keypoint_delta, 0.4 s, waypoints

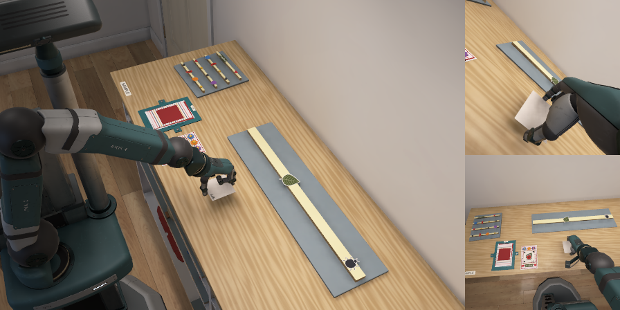R -34 995 809, 0 100 0, 90 0 43, 47, tips 15 3 125, 15 87 125, 6 44 69. Base. Camera 1063, 0 73 68, 100 0 0

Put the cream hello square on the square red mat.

R500500500513500506486500493t500504500i500495500m500500500 B374500498
